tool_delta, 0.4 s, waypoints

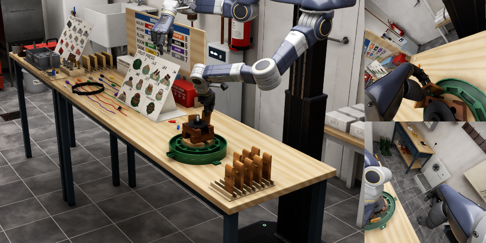R -75 546 2167, 0 100 0, -45 0 -89, 28, tips 15 17 125, 15 77 125, 6 44 74, -10 40 66, -21 39 60. L 100 821 2164, -8 99 7, -36 3 -93, 7, tips 15 -36 124, 24 -57 125, 7 -58 125, -10 -43 56, -22 -42 51. Base. Camera 979, 0 37 93, 100 1 0

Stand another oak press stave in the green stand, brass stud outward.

R500500500500500500499t500500500i500500500m500500500r500500500l500500500 L494500508500505500493t502481493i497510497m499508496r500500500l501501501 B500500500
